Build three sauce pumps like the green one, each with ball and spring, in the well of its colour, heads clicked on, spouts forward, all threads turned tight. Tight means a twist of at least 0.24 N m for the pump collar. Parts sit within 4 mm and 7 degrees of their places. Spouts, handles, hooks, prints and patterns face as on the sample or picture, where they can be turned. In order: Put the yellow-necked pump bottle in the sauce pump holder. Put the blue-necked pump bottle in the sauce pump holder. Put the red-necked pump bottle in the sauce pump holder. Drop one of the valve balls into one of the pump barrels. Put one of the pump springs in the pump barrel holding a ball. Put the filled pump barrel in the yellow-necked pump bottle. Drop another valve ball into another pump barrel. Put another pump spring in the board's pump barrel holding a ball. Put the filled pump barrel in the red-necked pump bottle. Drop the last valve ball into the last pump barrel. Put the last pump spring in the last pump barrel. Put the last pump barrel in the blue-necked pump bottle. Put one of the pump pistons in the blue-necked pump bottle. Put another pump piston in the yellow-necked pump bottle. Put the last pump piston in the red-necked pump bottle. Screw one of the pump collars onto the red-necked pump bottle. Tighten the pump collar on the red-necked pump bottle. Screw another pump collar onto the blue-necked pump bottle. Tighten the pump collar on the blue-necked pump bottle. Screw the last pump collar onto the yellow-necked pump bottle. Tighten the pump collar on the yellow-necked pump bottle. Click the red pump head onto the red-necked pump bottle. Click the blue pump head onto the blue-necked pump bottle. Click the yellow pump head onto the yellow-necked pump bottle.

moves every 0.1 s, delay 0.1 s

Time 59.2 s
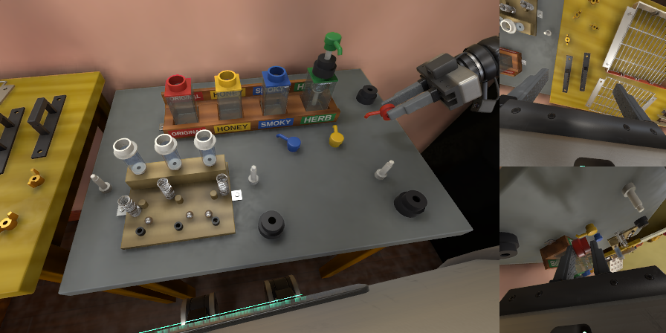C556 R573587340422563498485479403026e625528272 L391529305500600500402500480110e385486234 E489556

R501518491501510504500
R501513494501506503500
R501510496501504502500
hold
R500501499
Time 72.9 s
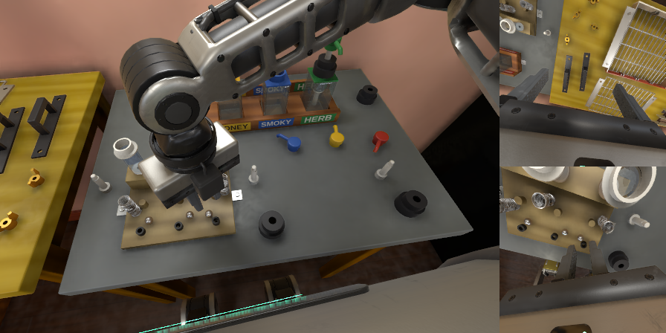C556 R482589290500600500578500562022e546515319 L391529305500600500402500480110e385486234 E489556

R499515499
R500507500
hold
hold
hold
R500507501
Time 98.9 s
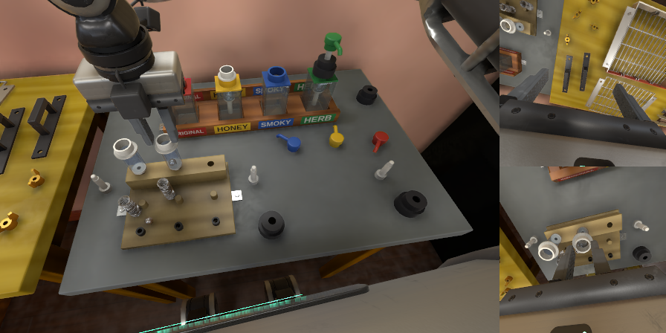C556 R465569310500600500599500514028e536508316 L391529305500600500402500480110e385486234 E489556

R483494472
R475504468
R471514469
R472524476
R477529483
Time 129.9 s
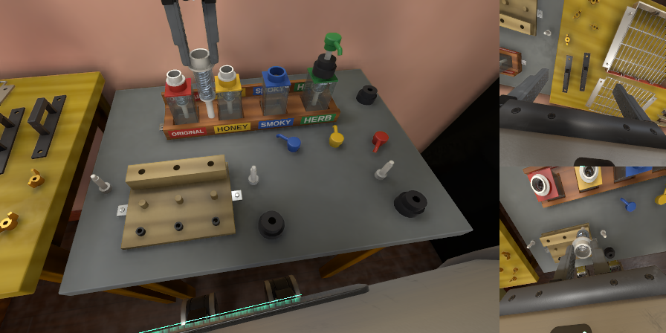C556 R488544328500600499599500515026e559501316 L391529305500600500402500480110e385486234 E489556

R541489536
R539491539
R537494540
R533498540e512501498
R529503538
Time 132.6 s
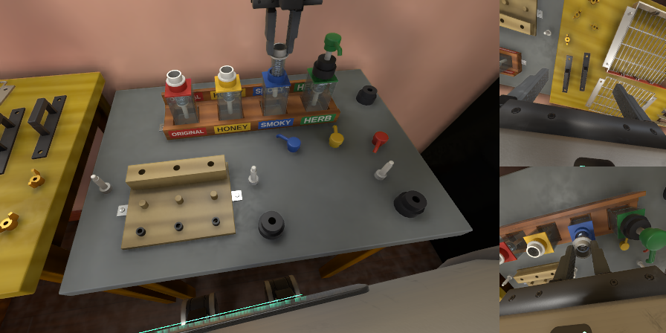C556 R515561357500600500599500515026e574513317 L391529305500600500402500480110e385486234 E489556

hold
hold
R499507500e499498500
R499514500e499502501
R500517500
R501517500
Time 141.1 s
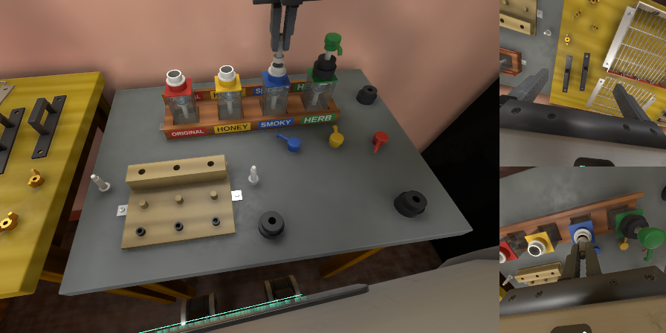C556 R515559358500600500599500515010e574513317 L391529305500600500402500480110e385486234 E489556

R501509500e501500500
R501512500
R500511500
R500513500
R500513500
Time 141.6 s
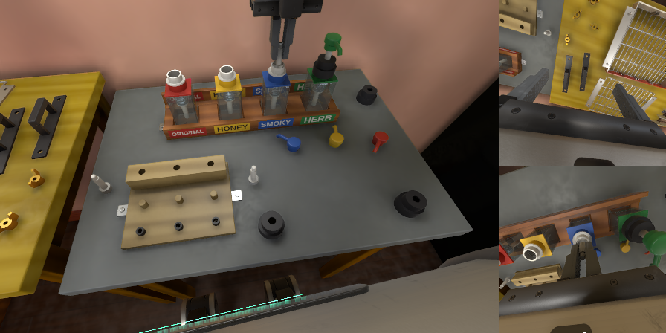C556 R515565358500600500599500515010e574514317 L391529305500600500402500480110e385486234 E489556

R500509500
R500506500499500500500
R500502500
R500499500
R500498500
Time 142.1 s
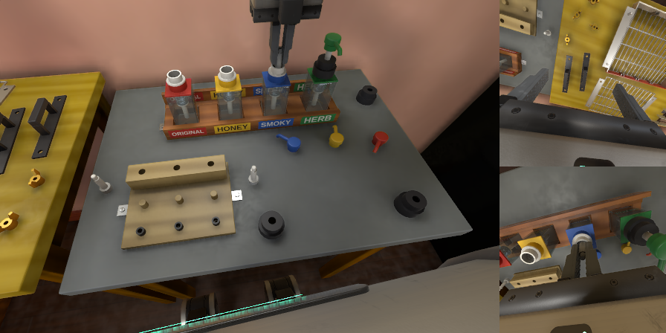C556 R515566358500600500599500515010e574515317 L391529305500600500402500480110e385486234 E489556

hold
hold
hold
hold
R500499500500500500509
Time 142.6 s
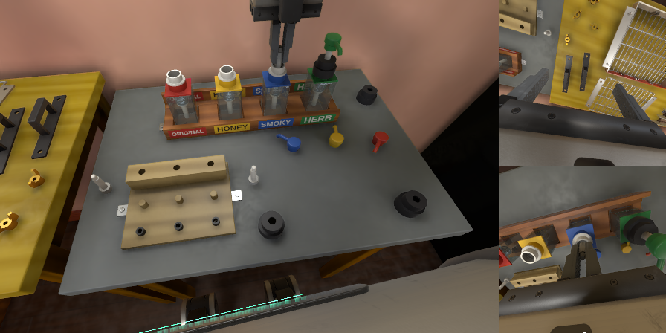C556 R515565358500600499599500515010e574515317 L391529305500600500402500480110e385486234 E489556

hold
hold
hold
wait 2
R500490500
R500480499
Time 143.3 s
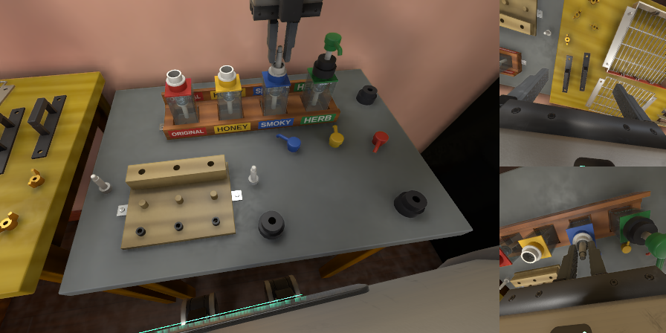C556 R515565358500600499599500515019e574515317 L391529305500600500402500480110e385486234 E489556

R499472497
R498472492
R495482482
R492497471e508494496
R491511463
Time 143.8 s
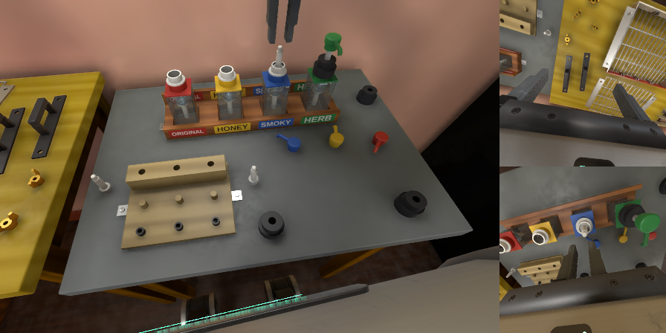C556 R513554350500600500599500515019e575509315 L391529305500600500402500480110e385486234 E489556

R489521459
R489528458500500500500
R489530459
R490532460
R490533462e497510503
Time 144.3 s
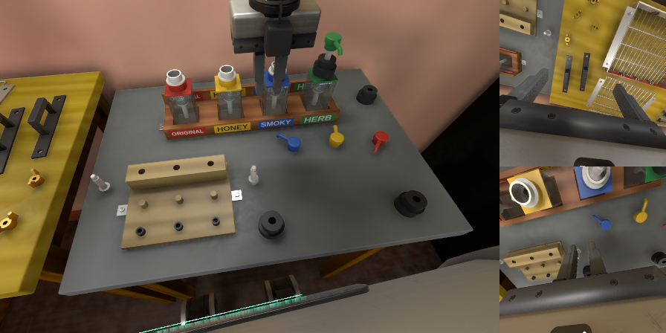C556 R508566330500600500599500515019e578513315 L391529305500600500402500480110e385486234 E489556

R490533463e496508503
R491532466
R493529472
R494523478
R496516485
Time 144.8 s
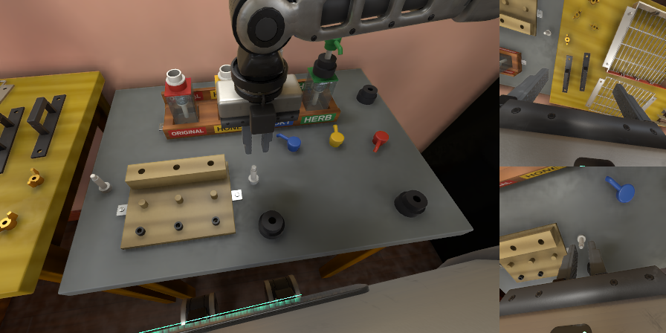C556 R503583312500600500599500515019e574519317 L391529305500600500402500480110e385486234 E489556

R498510492
R499505497
R500502499
hold
hold
R500507501
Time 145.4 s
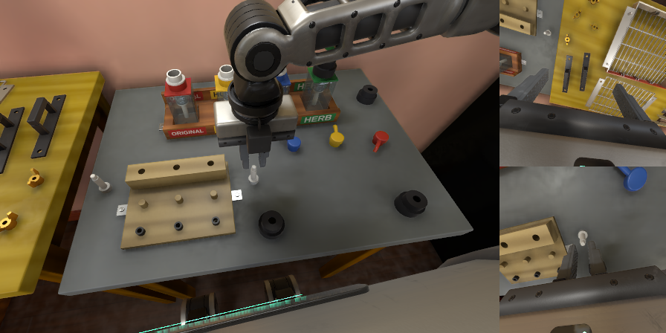C556 R503586309500600500599500515019e573521318 L391529305500600500402500480110e385486234 E489556

R500515501
R500519501
R501519501
R501515500
R500509500
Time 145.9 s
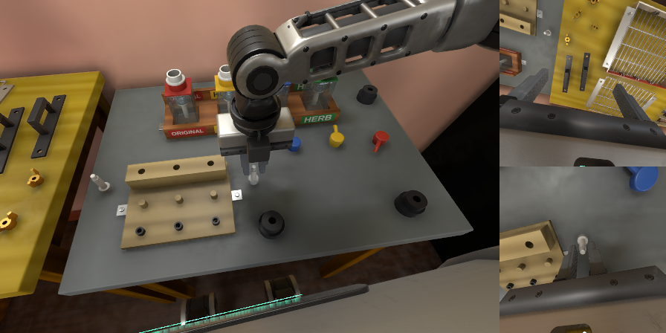C556 R503594310500600500599500515019e573526318 L391529305500600500402500480110e385486234 E489556

R500504500
R500502500
hold
hold
R500500500500500500489
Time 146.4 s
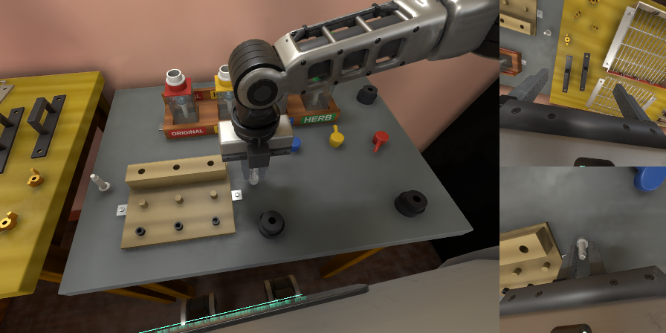C556 R503596310500600500599500515019e573526318 L391529305500600500402500480110e385486234 E489556

hold
hold
hold
R500499500500500500497
hold
hold
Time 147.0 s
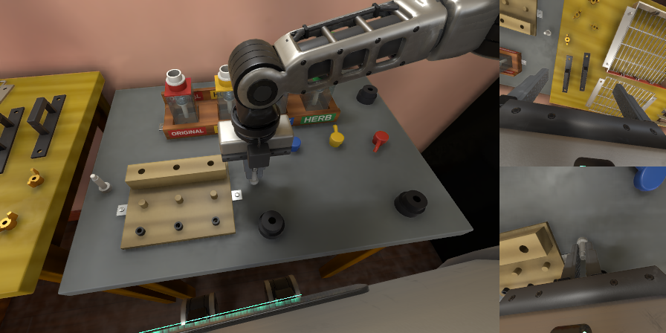C556 R503596310500600500599500515010e573526318 L391529305500600500402500480110e385486234 E489556

hold
R500490501
R499478502
R497465507
R496457513e500474498
R494455521e497474498
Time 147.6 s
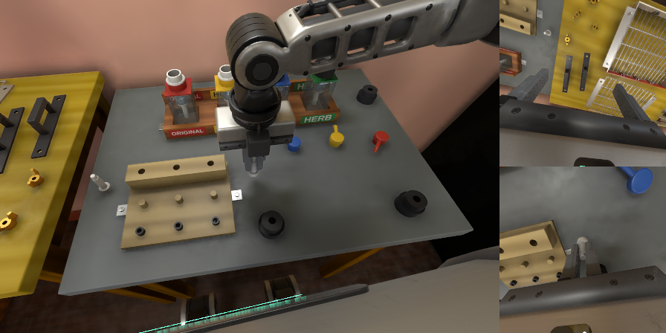C556 R502585312500600500599500515010e573519318 L391529305500600500402500480110e385486234 E489556

R491456526
R490461532
R489464536
R488469540
R486473543
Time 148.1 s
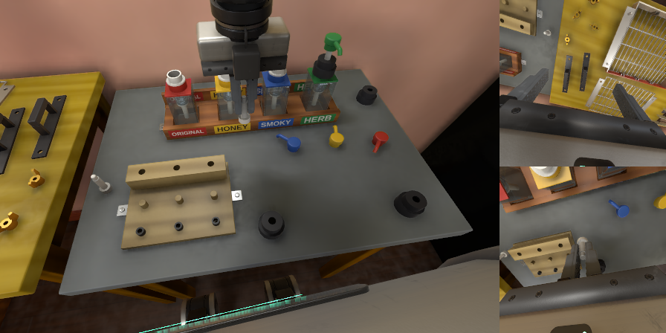C556 R498565326500600499599500515010e569512318 L391529305500600500402500480110e385486234 E489556

R486480545
R486486545
R488496539
R491505530e479501500
R495510518
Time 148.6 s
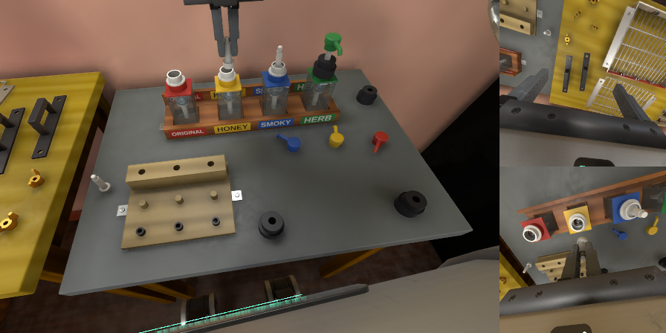C556 R490556349500600499599500515010e555510319 L391529305500600500402500480110e385486234 E489556

R498509508
R499506503
hold
R500501500501500500500
hold
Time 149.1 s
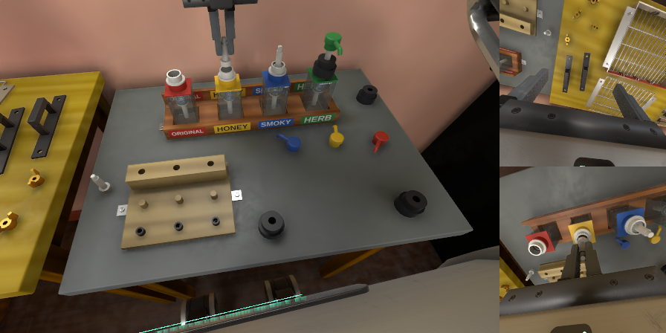C556 R489559354500600500599500515010e552511319 L391529305500600500402500480110e385486234 E489556

hold
R500504500
R500509499
R500513499499500500500
R500513500
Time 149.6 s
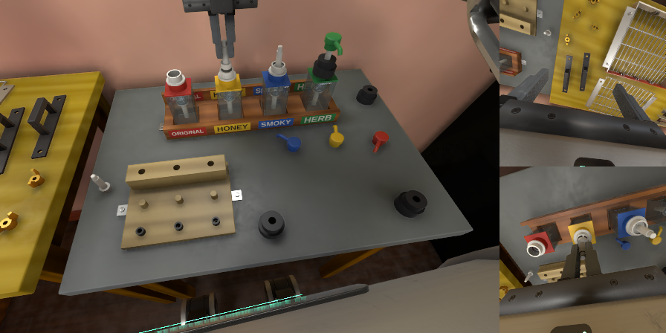C556 R489561353500600500599500515010e552512319 L391529305500600500402500480110e385486234 E489556

R500513500
R500513499
R500509500
hold
R500504500
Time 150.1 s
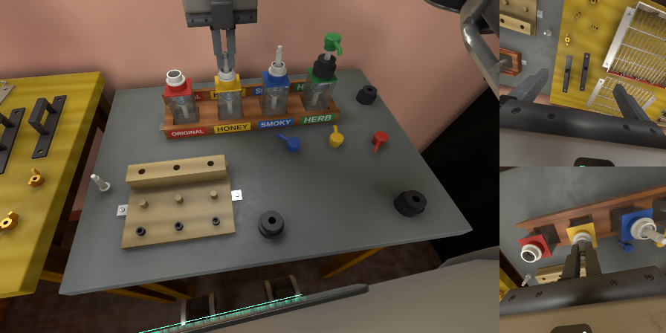C556 R489565354500600500599500515010e552514320 L391529305500600500402500480110e385486234 E489556

R500500500
hold
hold
hold
R500499500500500500509
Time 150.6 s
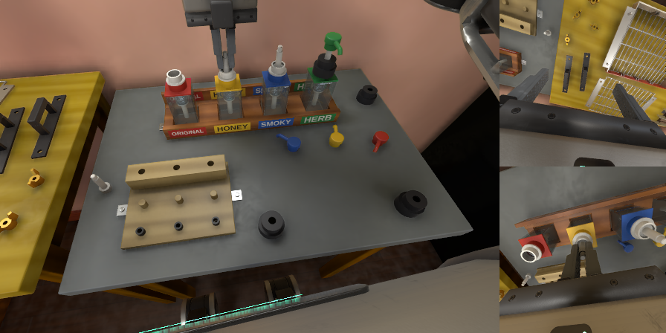C556 R489565353500600500599500515010e552514319 L391529305500600500402500480110e385486234 E489556

hold
hold
R500500500
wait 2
R500490500
R501480500
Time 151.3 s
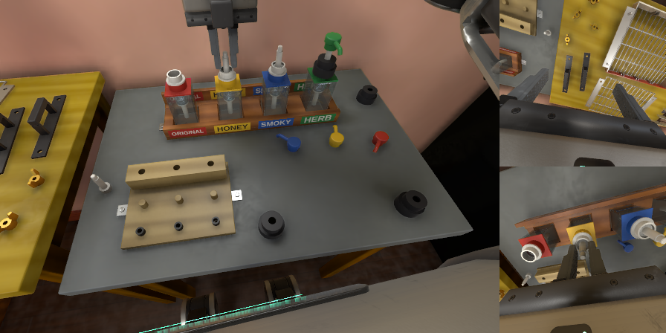C556 R489565353500600500599500515019e552514319 L391529305500600500402500480110e385486234 E489556

R505473498500496500500
R512473495500490500500
R525477489500480500500e526487497
R537483484500471500500e541491495
R544489481500465500500e548497493
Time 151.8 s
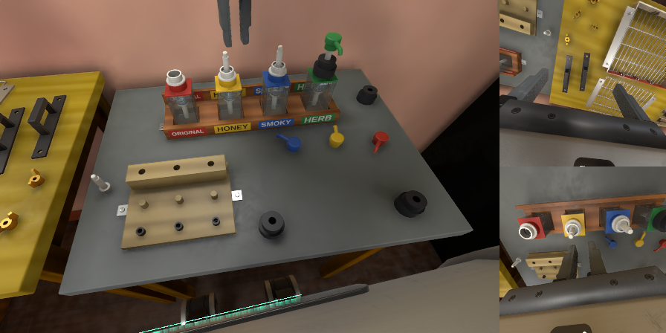C556 R499551349500600500591500541019e563508318 L391529305500600500402500480110e385486234 E489556

R546493480500463500500e550502490
R547496479500462500500
R548498479499462500500
R548500479499462499500
R548501480500462499500
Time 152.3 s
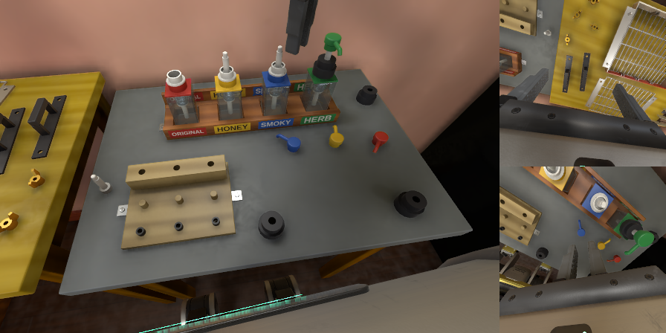C556 R522549339499600500550500587019e584510312 L391529305500600500402500480110e385486234 E489556

R548501480500461499500
R547502479499462500500e540510472
R546504480499463500500e537508469
R544504481500465499500
R537504484500469499500
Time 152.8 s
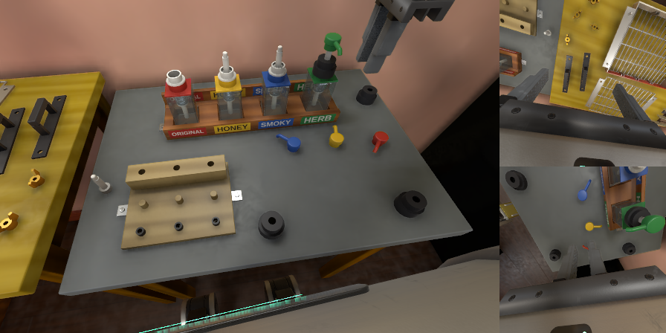C556 R547550328499600500482499598019e607515298 L391529305500600500402500480110e385486234 E489556

R529505487499476499500
R520505491499484500500
R512504495500490500500
hold
hold
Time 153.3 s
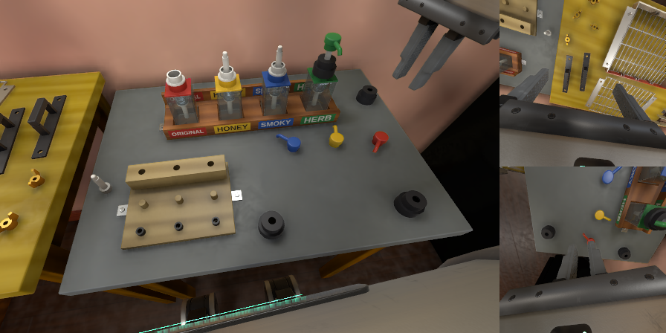C556 R559553323500600500451500587019e617520287 L391529305500600500402500480110e385486234 E489556

hold
R500500500
hold
L499500499
L498500498500499500500
L495499496501498500500
L492499494501496499500
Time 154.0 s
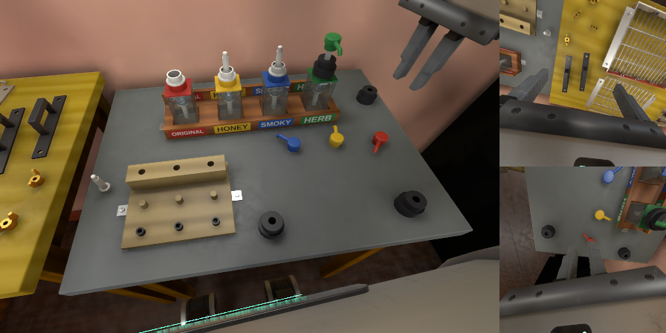C556 R559553323500600500451500587019e617520287 L391529304500600500402500479110e385486233 E489556

L490499491501495499500e498501490
L489499489501495499500e498501487
L488500488501494499500e497503485
L485501486501492498500e495506484
L485502484502492497500e495508481
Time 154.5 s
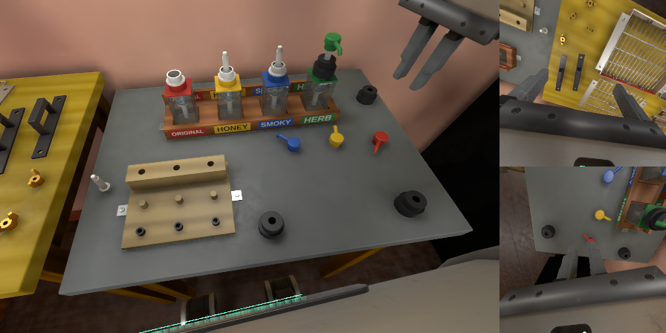C556 R559553323500600500451500587019e617520287 L385528299501600502404502471110e383487227 E489556

L485503483502492497500e494510480
L486505482502492497500e494512480
L486508482502491496500e494514480
L488510482502491494500e494517481
L491512483501492493500e494519482
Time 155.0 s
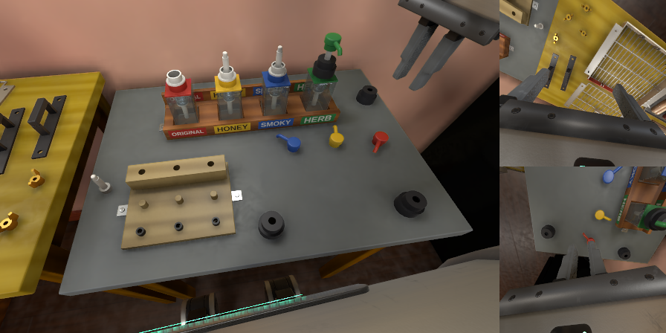C556 R559553323500600500451500587019e617520287 L377531289508599508412511455110e379495214 E489556

L494515485501493493500e493521484
L497517488502493493500e493523486
L500518492502495492500e494524489
L504520495501496491500e494527493
L508520498500497491500e493530498
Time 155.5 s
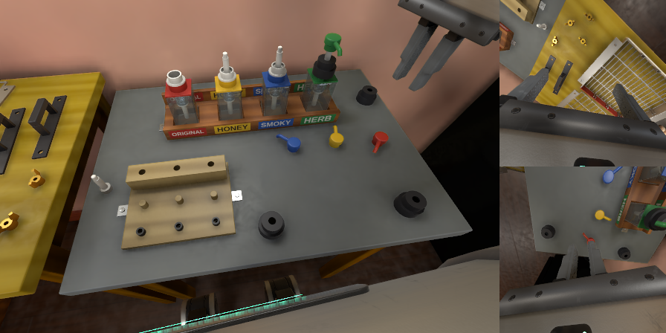C556 R559553323500600500451500587019e617520287 L375539283520597512419523446110e376506208 E489556

L513519502501499491500e494528500
L517518506501501492500e494527506
L521517509500502492500e494527510
L524515512500504493500e494524515
L526512515500505494500e496523518
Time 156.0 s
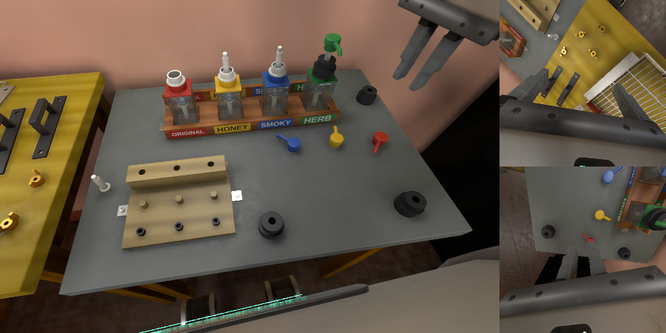C556 R559553323500600500451500587019e617520287 L384550286536592513425538446110e373523211 E489556

Re500499499 L529509516500507496500e497519522
Re500499499 L531506517500508497500e498515525
L532502517500508498500e498511527
L532499517500509500500e499507528
L532497516500509502500e500501528
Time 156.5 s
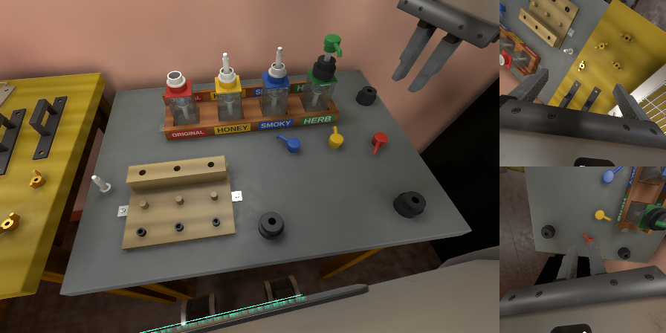C556 R559553323500600500451500587019e617520287 L400554294543590508421542456110e372531225 E489556

L531496514500509504500e501497527
L529494512500509505500e503495529
L527493510500508506500e503491527
Re500500500 L525493509500508507500e505486524
L522492507500507508500e506484523
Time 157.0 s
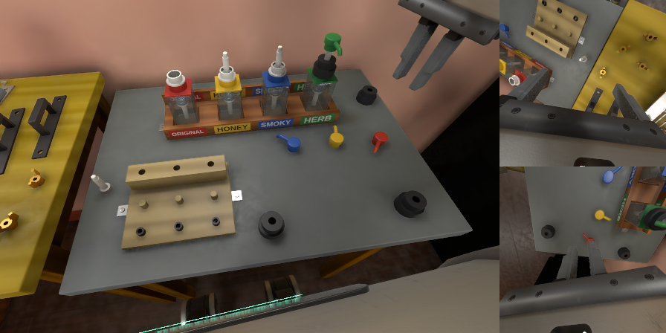C556 R559553323500600500451500587019e617520287 L414551301537593501412535469110e373528237 E489556

L520492506501506508500e506484520
L517492504501506509500e506483517
L514492503501505509500e507482516
L512493503501504509500e507480513
L509494502501503509500e507481511
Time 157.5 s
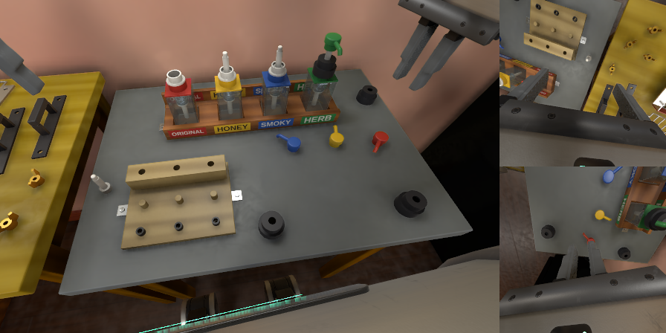C556 R559552323500600500451500587019e617520287 L425546304520598499404519480110e377517249 E489556

L507494501501503509500e507483510
L506494500501502508500e506485507
L504495500500502506500e506486506
L503496500500501505500e505489505
L502497501501501505500e504490503
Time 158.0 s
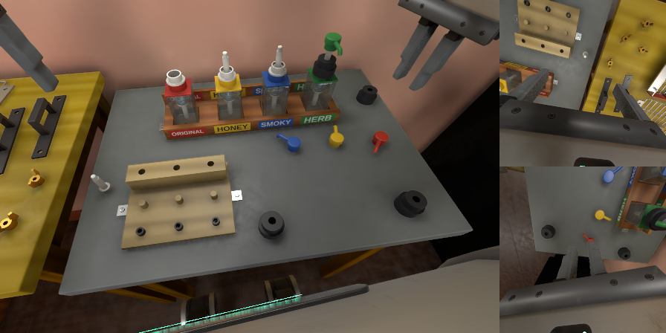C556 R559553323500600500451500587019e617520287 L428544304505600499401505485110e380509253 E489556

L502498500501501504500
L501498500
L500499500500500501500
hold
hold
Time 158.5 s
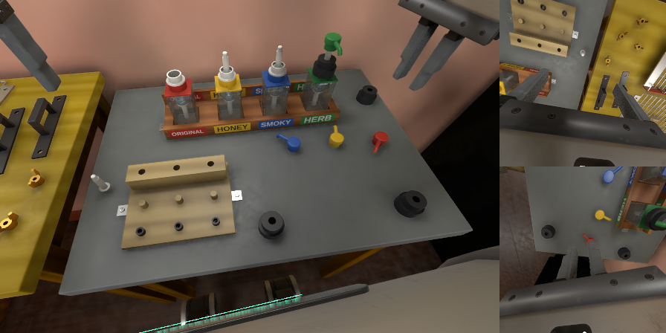C556 R559553323500600500451500587019e617520287 L429543304500600500401500485110e381507254 E489556

L500508500500500500460
L500517500500500500460
L500531500500500500460
L500543500500500500460
L500549500500500500460e495516497
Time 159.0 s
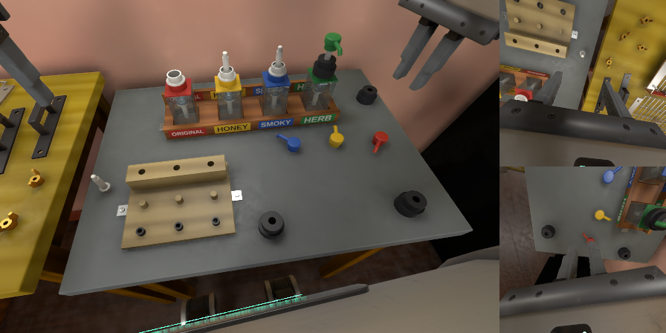C556 R559553323500600500451500587019e617520287 L429550304500600500401500486067e380510254 E489556

L500550501500500500482e496515498
L500549500
L500547500
L500539500
L500531500
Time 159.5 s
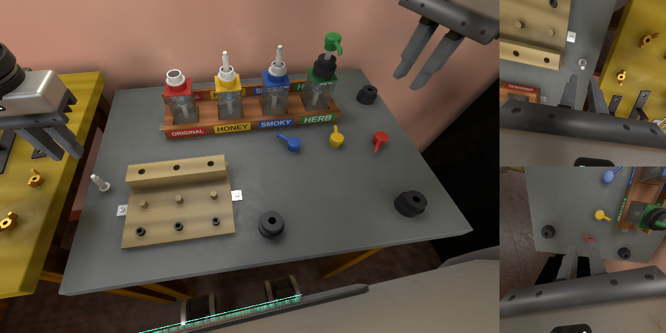C556 R559552323500600500451500587019e617520287 L429576305499600500401499486019e378519254 E489556

L500521500
L500512500
L500505500
hold
L500500500
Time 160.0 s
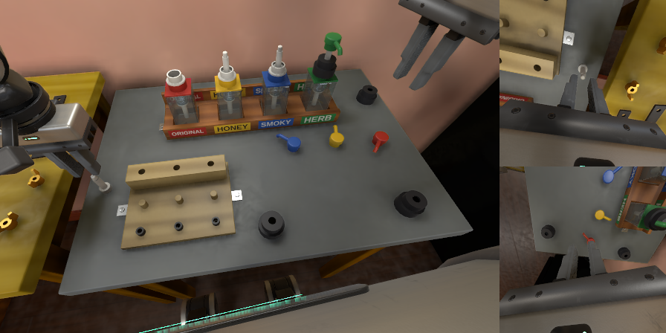C556 R559552323500600500451500587019e617520287 L429586304500600500401500485019e378523254 E489556

hold
L500501500
L500507500
L500515500500500499500
L500519500
L500519500
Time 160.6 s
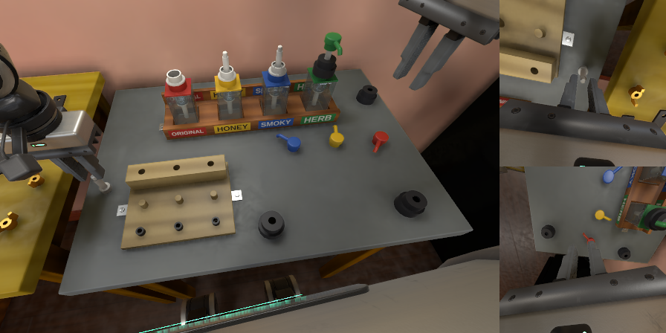C556 R559552323500600500451500587019e617520287 L429590305500600500401500486019e378525254 E489556

L500515500e501503502
L500510500e502500502
hold
hold
hold
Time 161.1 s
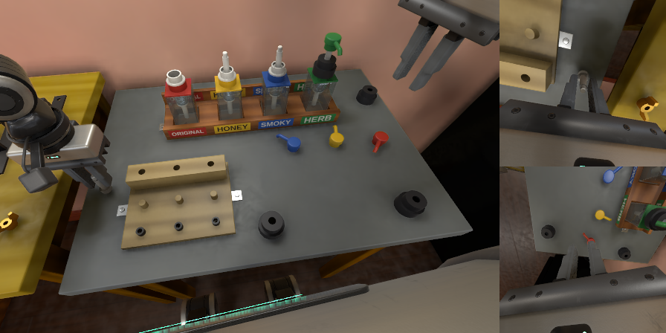C556 R559553323500600500451500587019e617520287 L429596305500600500401500485019e378526255 E489556

L500500500
L500500500500500500489
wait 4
L500500500500500500497
hold
hold
L500490501
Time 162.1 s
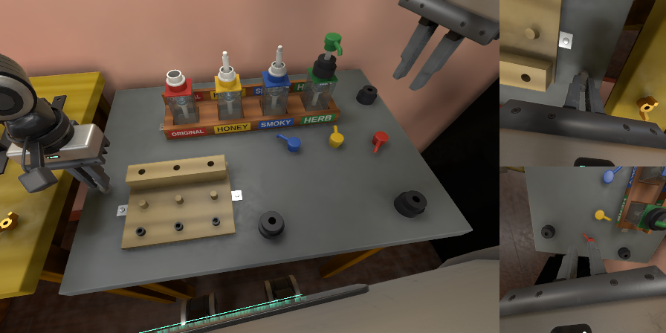C556 R559553323500600500451500587019e617520287 L429596305500600500401500485010e378527255 E489556

L501479502
L505466506
L509459512
L515457519
L519459524
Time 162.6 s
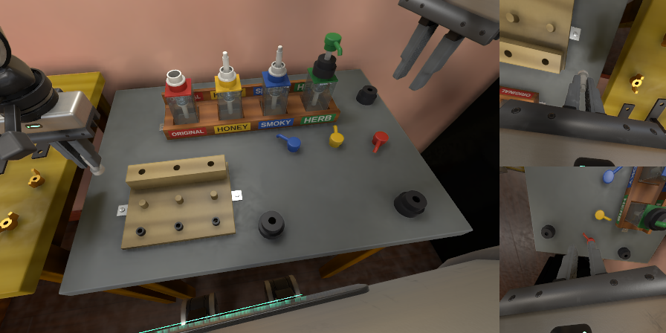C556 R559553323500600500451500587019e617520287 L432581308500600500401500485010e379522257 E489556

L522463528e521481529
L524467531e525480530
L526471534
L528475536
L529478537
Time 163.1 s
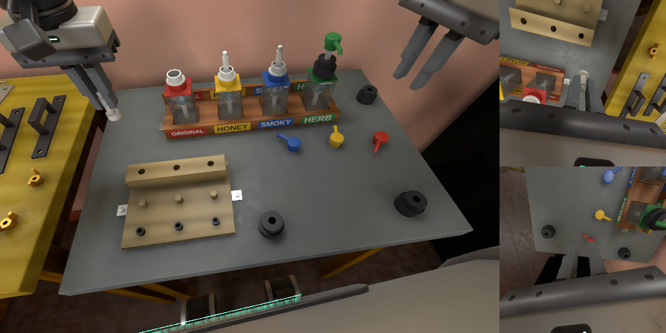C556 R559552323500600500451500587019e617520287 L446561327500600500401500485010e395511276 E489556

L529482537
L529487538
L529492537
L524500532
L518506524
